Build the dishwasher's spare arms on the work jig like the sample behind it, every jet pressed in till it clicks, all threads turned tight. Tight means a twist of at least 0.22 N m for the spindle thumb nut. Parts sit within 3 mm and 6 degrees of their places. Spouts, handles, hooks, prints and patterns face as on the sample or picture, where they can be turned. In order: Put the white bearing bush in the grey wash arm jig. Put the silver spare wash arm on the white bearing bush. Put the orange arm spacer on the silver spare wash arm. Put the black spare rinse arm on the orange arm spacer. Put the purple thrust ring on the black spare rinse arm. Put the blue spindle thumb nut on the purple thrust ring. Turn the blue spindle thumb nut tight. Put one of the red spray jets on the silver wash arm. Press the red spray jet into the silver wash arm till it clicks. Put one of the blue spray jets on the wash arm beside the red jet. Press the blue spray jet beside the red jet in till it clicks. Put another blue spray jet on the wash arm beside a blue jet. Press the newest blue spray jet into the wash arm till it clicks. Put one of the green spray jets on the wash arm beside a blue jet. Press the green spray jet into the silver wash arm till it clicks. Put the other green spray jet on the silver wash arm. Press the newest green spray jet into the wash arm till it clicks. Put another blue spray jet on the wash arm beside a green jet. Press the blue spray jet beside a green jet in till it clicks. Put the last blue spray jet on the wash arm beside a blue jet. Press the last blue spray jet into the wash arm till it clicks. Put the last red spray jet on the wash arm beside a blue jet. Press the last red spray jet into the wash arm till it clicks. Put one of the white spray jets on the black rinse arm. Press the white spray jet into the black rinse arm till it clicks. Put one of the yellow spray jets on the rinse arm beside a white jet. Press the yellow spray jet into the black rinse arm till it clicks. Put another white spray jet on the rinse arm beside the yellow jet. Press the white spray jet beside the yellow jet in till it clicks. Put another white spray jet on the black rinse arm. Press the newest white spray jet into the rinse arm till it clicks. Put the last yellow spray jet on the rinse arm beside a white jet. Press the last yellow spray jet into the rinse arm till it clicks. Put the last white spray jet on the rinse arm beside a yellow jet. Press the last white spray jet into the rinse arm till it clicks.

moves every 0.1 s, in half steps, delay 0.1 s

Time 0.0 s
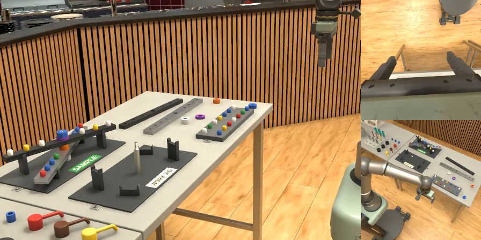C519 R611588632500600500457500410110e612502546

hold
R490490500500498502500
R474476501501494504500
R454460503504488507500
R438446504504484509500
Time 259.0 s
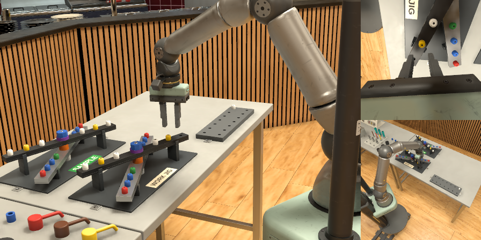C519 R491627607501600501404500528030e554532554

R549512594
R549512594504500499500
R547512595506500499500
R547512593506500499500
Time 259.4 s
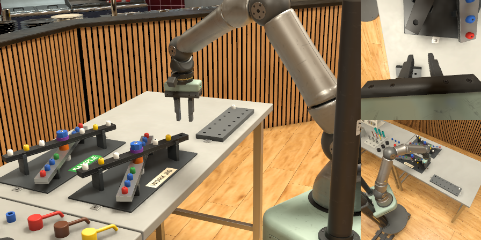C519 R502629628501600505404500528030e554535562

R547512595504500499500
R549512594504500499500
R549512594506500499500
R549512592506500499500
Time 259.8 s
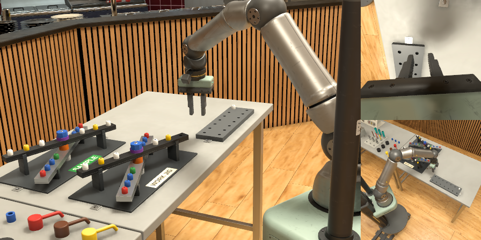C519 R512632649502600508404500528030e554541573

R549512592506500499500
R549512594
R547512595504500499500
R547512595506500499500
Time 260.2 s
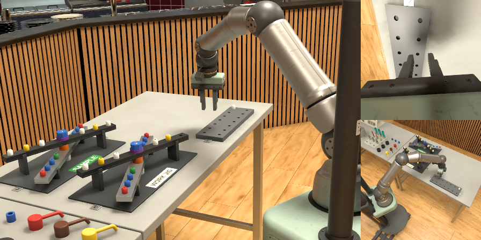C519 R523634670503599511404500528030e556549586

R547512593506500499500
R549512594506500499500
R549512594506500499500
R547512593506500499500
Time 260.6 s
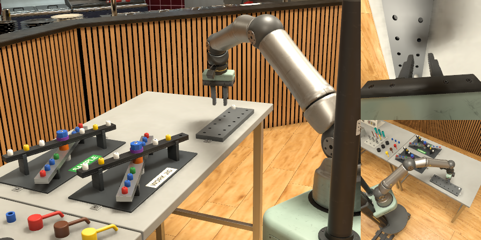C519 R534637691504599515404500528030e559561600

R547512593
R544512589504500499500
R533520565506500499500
R518524537
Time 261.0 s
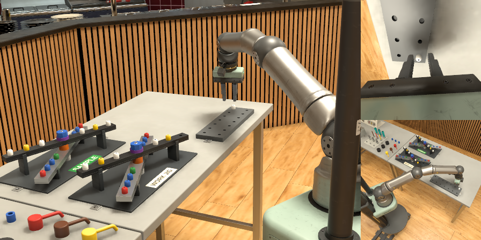C519 R545641711505598518404500528030e566580613

R505514517
hold
hold
R500500500
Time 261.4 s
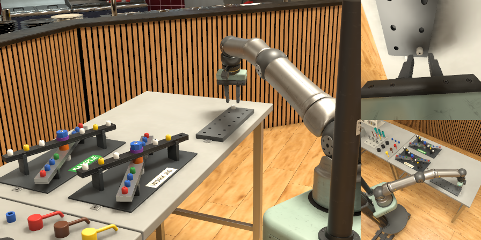C519 R546643713505598519404500528030e566584615

hold
R500504500
R502516500
R504522499
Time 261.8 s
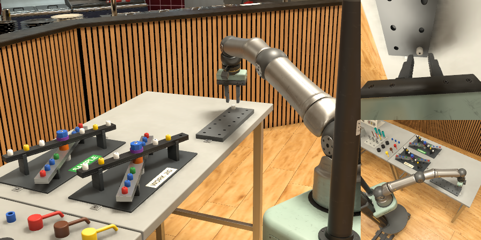C519 R546644713505598519404500528030e566584615

R502520500
R500516500
R500514500
R500510500
